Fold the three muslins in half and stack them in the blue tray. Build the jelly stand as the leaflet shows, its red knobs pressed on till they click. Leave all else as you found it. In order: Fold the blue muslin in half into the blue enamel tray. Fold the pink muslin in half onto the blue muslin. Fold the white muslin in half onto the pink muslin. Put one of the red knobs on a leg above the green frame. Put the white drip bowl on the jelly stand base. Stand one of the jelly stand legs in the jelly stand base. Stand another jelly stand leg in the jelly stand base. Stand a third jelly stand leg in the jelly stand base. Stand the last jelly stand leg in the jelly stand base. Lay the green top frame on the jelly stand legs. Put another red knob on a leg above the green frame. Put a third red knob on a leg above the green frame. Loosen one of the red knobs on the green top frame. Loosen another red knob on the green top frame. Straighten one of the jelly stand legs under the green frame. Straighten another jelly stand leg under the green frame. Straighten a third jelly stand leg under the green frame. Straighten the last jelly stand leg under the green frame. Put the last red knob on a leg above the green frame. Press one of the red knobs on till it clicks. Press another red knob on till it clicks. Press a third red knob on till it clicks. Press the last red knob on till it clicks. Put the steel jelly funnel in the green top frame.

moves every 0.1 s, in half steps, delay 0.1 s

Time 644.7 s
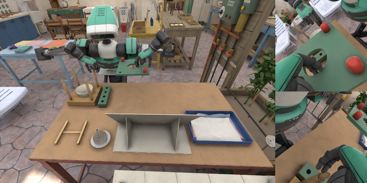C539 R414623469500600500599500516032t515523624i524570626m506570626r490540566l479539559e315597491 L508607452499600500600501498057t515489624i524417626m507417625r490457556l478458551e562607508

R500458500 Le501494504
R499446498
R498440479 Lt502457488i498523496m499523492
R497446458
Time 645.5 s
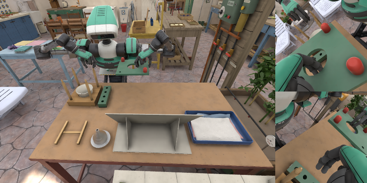C539 R413608456500600500599500516032t515523624i524570626m506570626r490540566l479539559e322591482 L508607452499600500600501498057t515489624i523417626m506417624r490457556l478458551e562607509

R496502418e526496468
R496510422e528500468
R496512429 L500496500
R497512437
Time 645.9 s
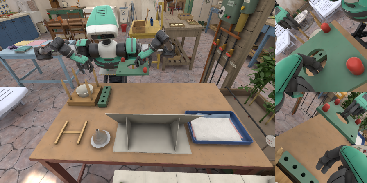C539 R413608441500600501599500516032t515523624i524570626m506570626r490540566l479539559e326591478 L508607452499600500600501498057t515489624i523417626m506417624r490457556l478458551e562607509

R497512454
R498510467
R498506484
hold
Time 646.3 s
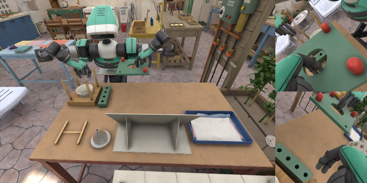C539 R412611430500600500599500516032t515523624i524570626m506570626r490540566l479539559e330592473 L508607452499600500600501498057t515489624i523417626m506417624r490457556l478458551e562606509

hold
hold
Lt504457488
hold
